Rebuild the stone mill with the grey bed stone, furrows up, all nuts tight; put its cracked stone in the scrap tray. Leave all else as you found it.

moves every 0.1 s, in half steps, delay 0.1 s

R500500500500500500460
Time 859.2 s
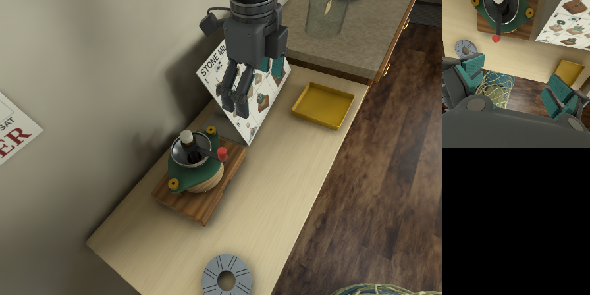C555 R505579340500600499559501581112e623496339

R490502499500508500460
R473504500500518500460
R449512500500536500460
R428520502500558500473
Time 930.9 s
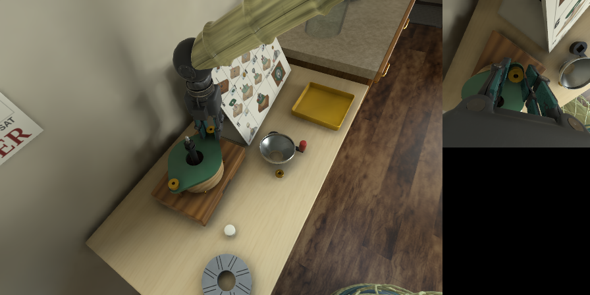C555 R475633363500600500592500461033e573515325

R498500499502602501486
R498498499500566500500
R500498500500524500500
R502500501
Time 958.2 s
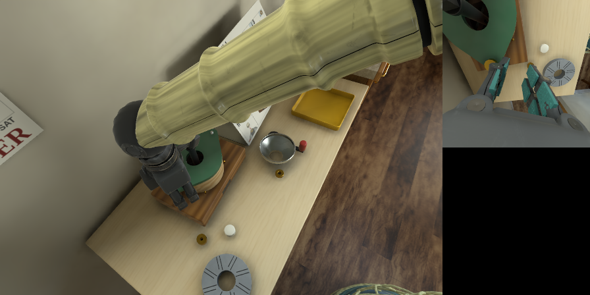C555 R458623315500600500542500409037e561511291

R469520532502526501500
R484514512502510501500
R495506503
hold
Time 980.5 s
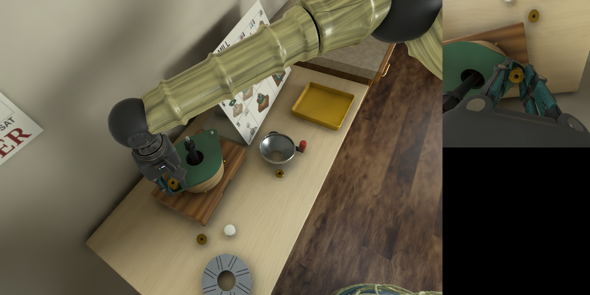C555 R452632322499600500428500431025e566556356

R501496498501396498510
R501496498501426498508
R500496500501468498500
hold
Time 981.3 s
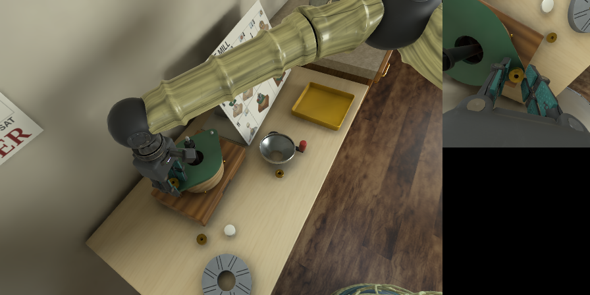C555 R453632322500600500448500414033e566558357

R500498500499606502500e502474488
R500498500500606500500
R500498500500606500500e499472483
R499500497500606500500
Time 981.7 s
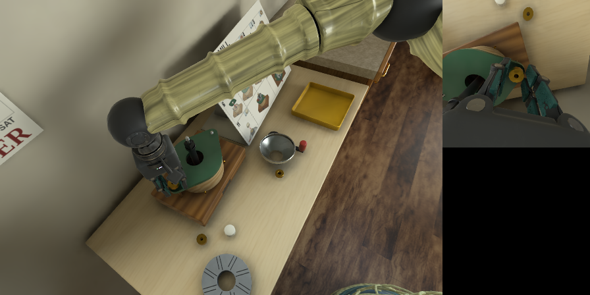C555 R452632322500600500402500478033e566552353

R501500498499606502500e500470481
R500498500502606501500
R500498500502606501500e499468477
R501498498500606500500
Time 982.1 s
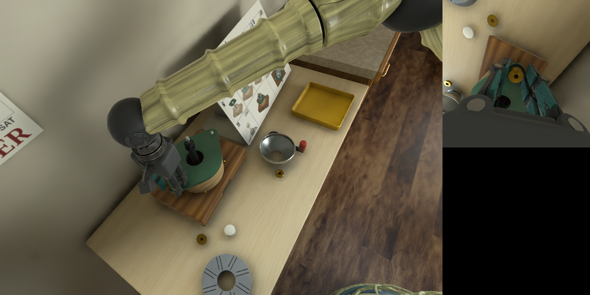C555 R452632321500600500417500555033e566545348

R500500500499606502500e498468474
R500498500502608501500
R501498498500610500500e494466467
R499498497499612502500
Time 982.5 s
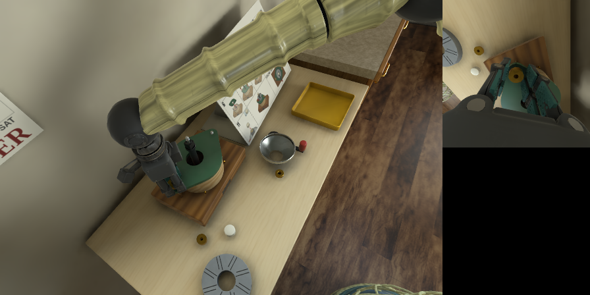C555 R452632321500600500484500599033e565537341

R500500500500612500500e494466460
R502498501502610501500
R500500500502612501500e493466456
R501498498500614500500
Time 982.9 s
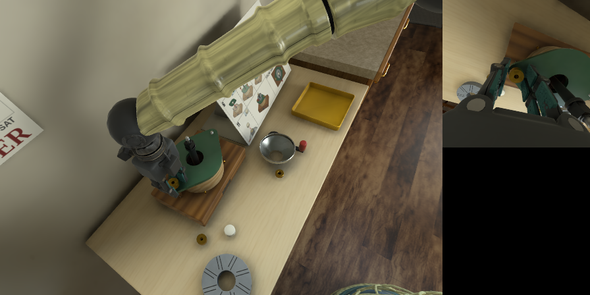C555 R452632321500600500564500577033e564529332

R500500500500616500500
R500498500502616501500e489470442
R499498497501616503500
R500500500499616502500
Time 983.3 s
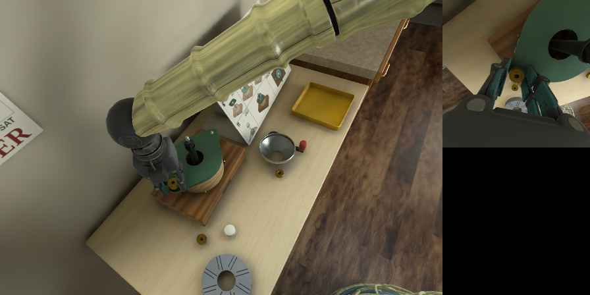C555 R452632321500600500600500500033e561523319

R500498500500616500500e486478434
R501498498502616501500
R500498500502594501486e487486443
R500498500500548500500
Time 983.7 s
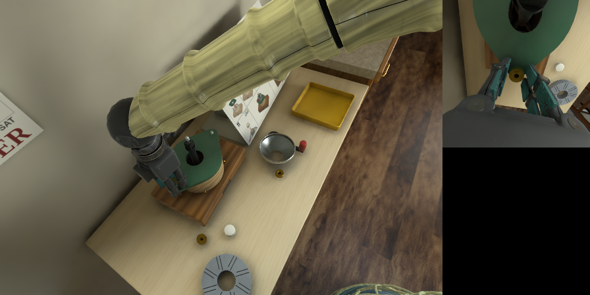C555 R452631321500600500568500427029e558519305

hold
hold
R500500500502476501500
R500502500500430500495
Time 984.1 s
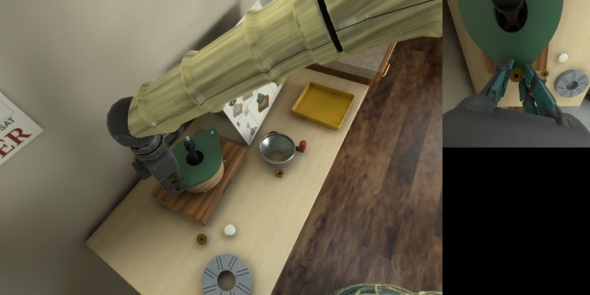C555 R452631321500600500568500427024e558518305

R500502500500394500500e514518566
R500502500498382499500
R500502500499382497500e514528574
R500502500499382497500
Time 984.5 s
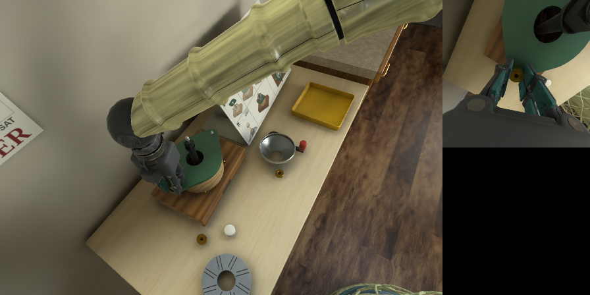C555 R452631321500600501600500501024e561523319

R498502499498380499500
R498502499498380499500e513538565
R498502499498382499500
R498502499498384499500e509540556
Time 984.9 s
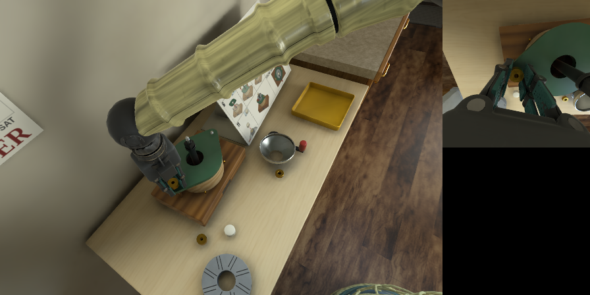C555 R452631321500600500562500578023e564529332

R498502499498384499500
R498502499498386499500e505540548
R498502499500388500500
R498502499500388500500e505540542
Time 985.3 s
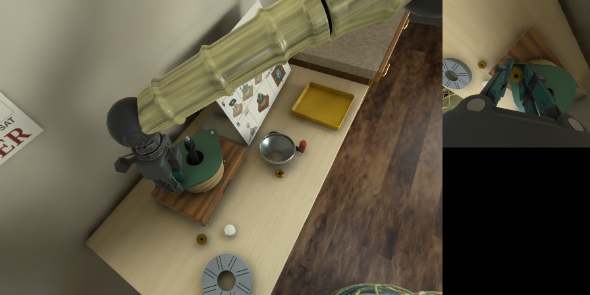C555 R452631321500600500482500598023e565537342

R498502499500390500500
R498502499498392499500e504540533
R498502499498392499500
R498502499498390499500e503538528
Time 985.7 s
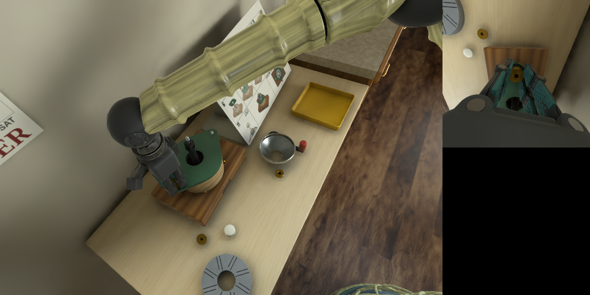C555 R453631321500600500416500554023e566545348

R498502499500390500500
R498500499500392500500e500536525
R498500499500392500500
R500500500498392499500e500534521
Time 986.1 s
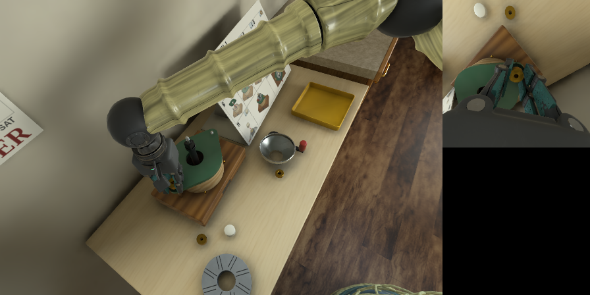C555 R453631321500600500403500476023e566552354

R500498500499392497500
R500496500501392498500e499532516
R500494500500394500500
R500494500500402500500e500524513
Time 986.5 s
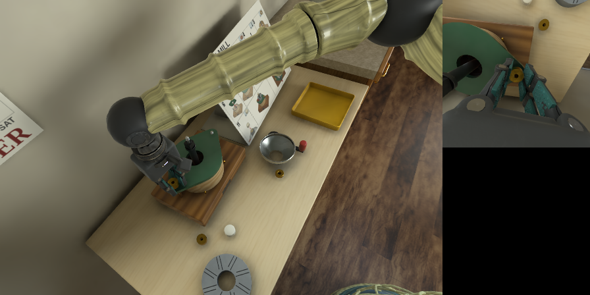C555 R453631322500600500451500413023e566558357

R500494500500438500500
R500498500500478500500
R499498497500496500500
hold
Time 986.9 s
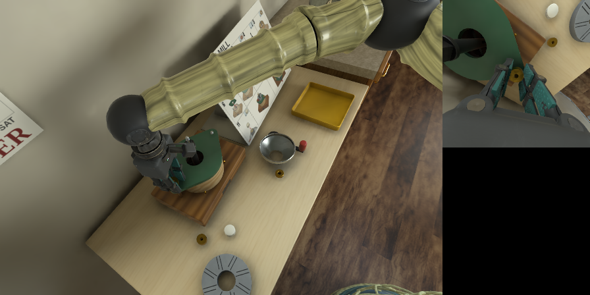C555 R452631322500600500477500403023e566560358

R501498498
R506486500500504500500
R515472501500508500500
R539464502500528500500
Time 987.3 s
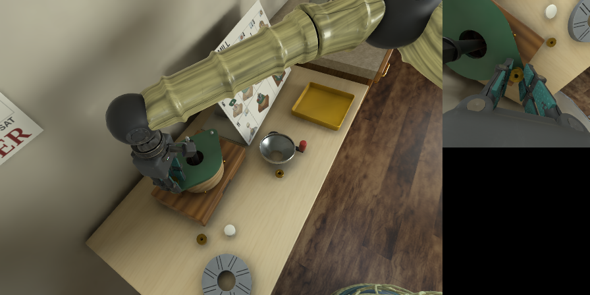C555 R454628322499600500474500403023e568558358

R566468503500550500500e556464529
R589476504500566500500e572460536
R604488504498576499500e583456537
R606500503498584499500e586458534
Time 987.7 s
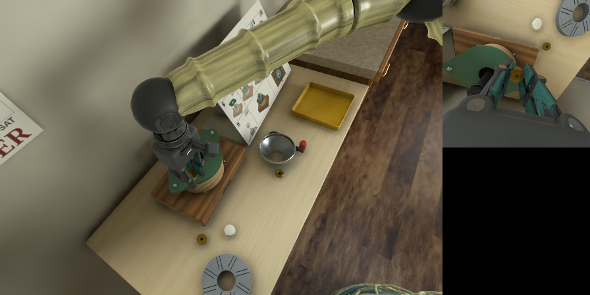C555 R472623322499600500433500426023e583548366

R604514502499588497500e581462528
R600530503499588497500e574468524
R596538504498588499500e569472520
R592548502500588500500e562476516
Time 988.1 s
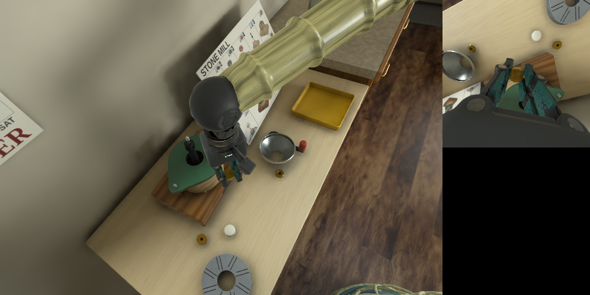C555 R494628323499600500402499482023e600541371

R588554501500588500500e555480512
R585558502498588499500e549484510
R583560504498588499500e544484506
R585564504501586498500e541484505
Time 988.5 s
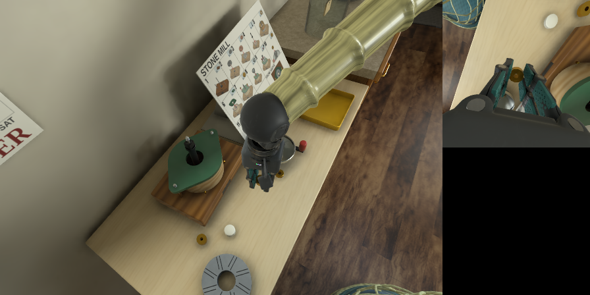C555 R513641324499600500412499548023e612537374

R583566504501586498500e538488506
R575560501500578500500e532490504
R562552503500564500500e524492504
R541548503500540500500e508502502
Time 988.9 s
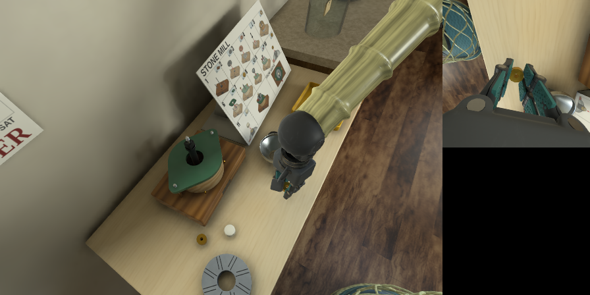C555 R529655325499600500452499588023e619535375

R521546500e492510504
R507538498e484514503
R500526500500500500500
R500514500
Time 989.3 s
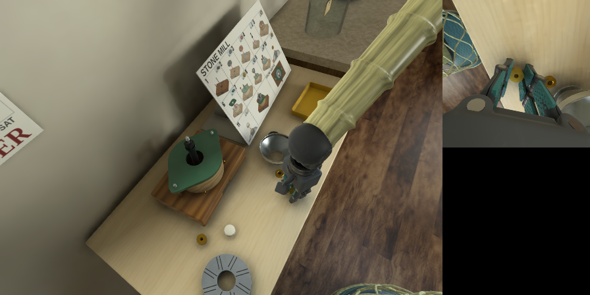C555 R532663325500600500458500591024e617537376

hold
hold
R500500500
hold
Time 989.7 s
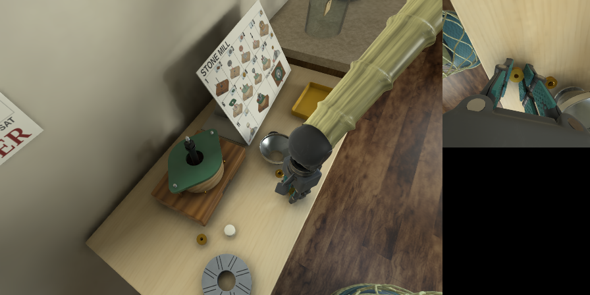C555 R532663325499600500458500591023e617537376

hold
hold
R498500499500500500514
hold
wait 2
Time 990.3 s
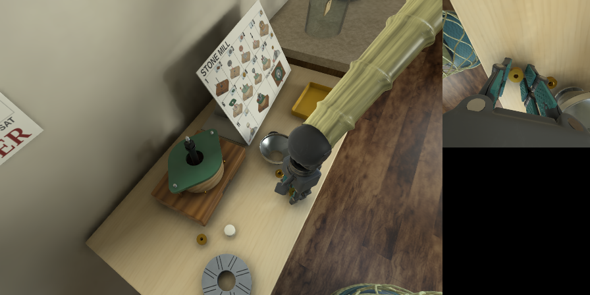C555 R531663325499600500458500591038e617537376

R500496500
R501484498
R498468499500504500500
R492450499497514501500e521482494
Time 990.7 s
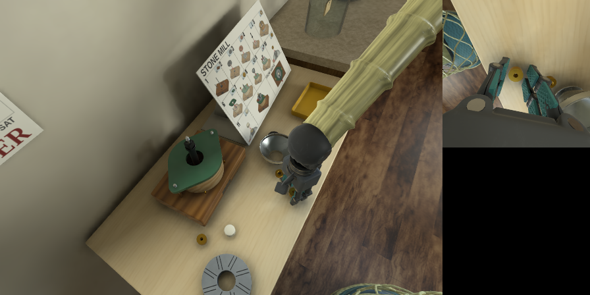C555 R532661325499600500459500591037e618535375

R480436502495532503500e528480497
R467428504490556505500e530476493
R456426505483576507518e527472488
R452432505481586506500e521474488
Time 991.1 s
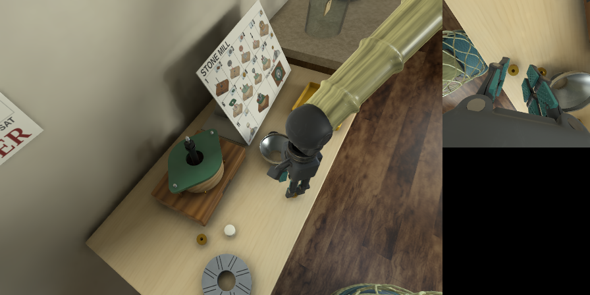C555 R526646326496600495490505599037e624530373

R454444506480588504500e513478487
R454456504477586501500e506480487
R452462505475584498500e501482485
R450468505472584497500e494484486
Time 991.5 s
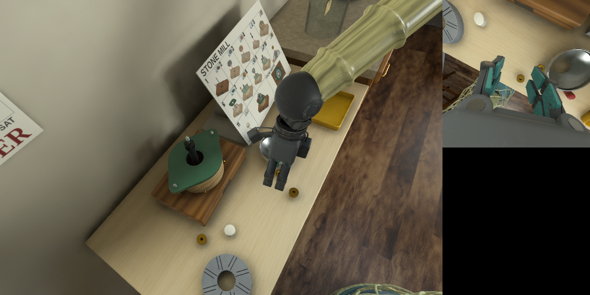C555 R516634327487598484553521582055e626525370

R446472506470584495500e488486486
R439474507469584492500e477490486
R430478509468584490500e466494487
R419480511466582487500e456498486
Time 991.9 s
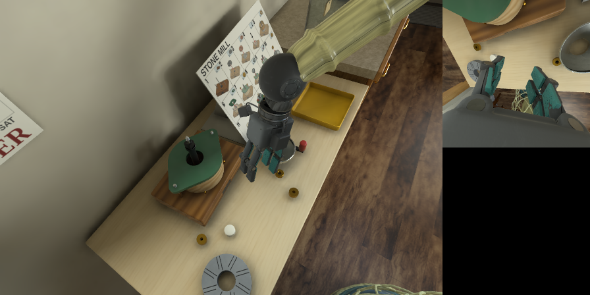C555 R503628328478594473591529528055e620523367

R412484513464578486500e446504485
R403488513464572486500e437510486
R407492514469562486500e439514488
R429502511478542491500e450518492
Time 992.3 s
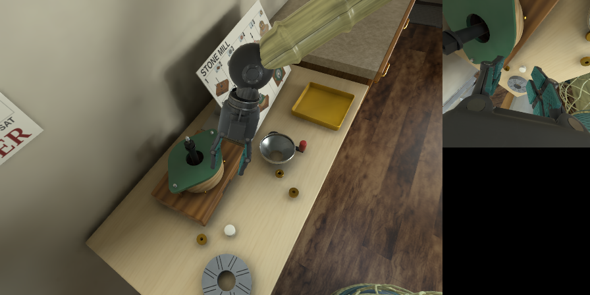C555 R483625331470588463593517467055e607524363

R458508505489522496500e468516496
R483506501496508499500e485508499
hold
hold
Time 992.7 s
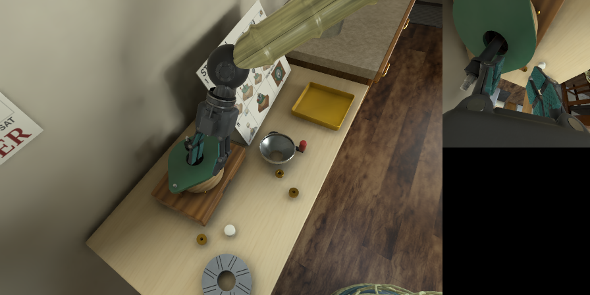C555 R475626333468586460587510452055e603526363

R502502501
hold
hold
hold
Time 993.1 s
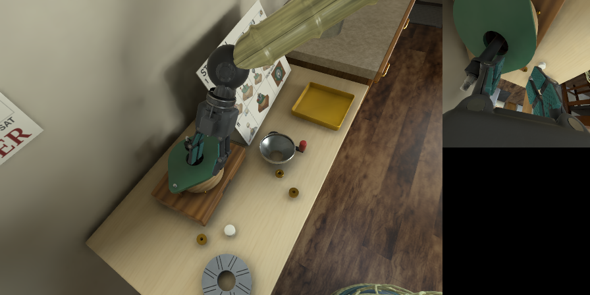C555 R475626333468586461587510452056e603527363

R500502500
hold
hold
hold
R497514501500502500500
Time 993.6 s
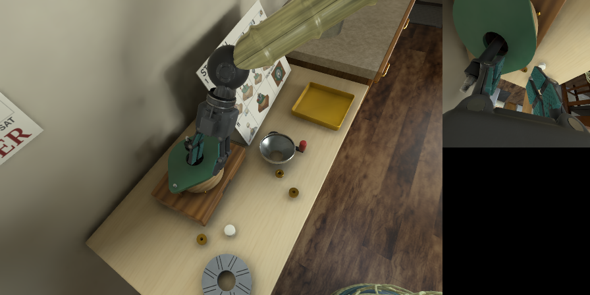C555 R475626333468586461587510452056e603527363

R492528504
R494534504
R497528501
R500514500
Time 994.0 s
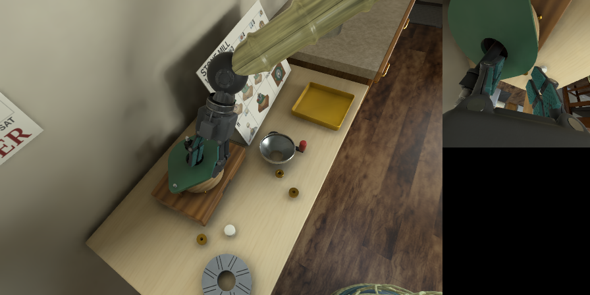C555 R474632333468586461587511452055e600529364

R500506500500500500485
hold
hold
R498500499
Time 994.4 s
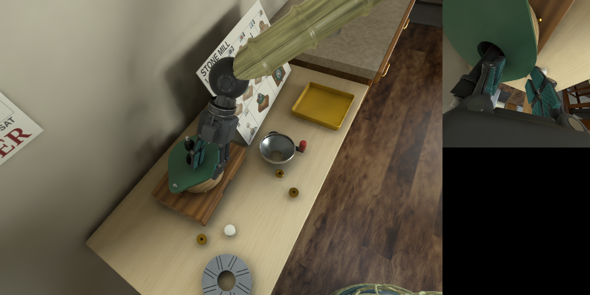C555 R474633334467586461587511452051e600529364

hold
hold
R500500500
R500494500
R500484500
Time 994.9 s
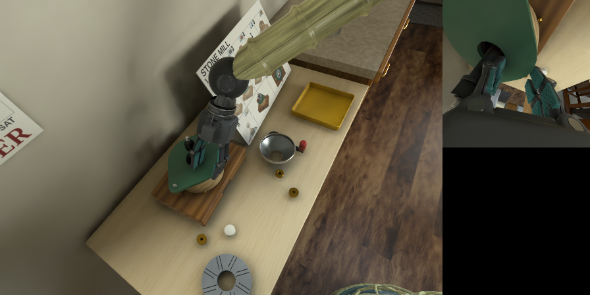C555 R474633334467586461587511451050e600529364

R498474499
R501468498e509490497
R503468497e513490498
R508470494e516486497
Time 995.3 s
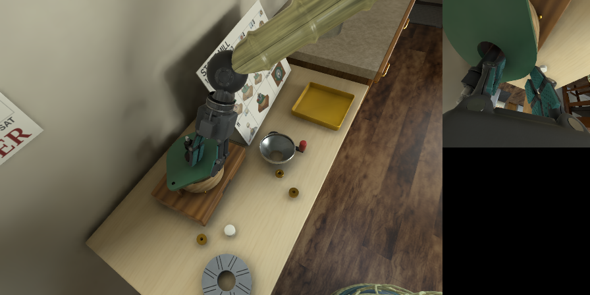C555 R474628333468586461587511451050e602527363

R508458494e519480494
R505438497e520474490
R503424499e519472485
R501418498e520470483
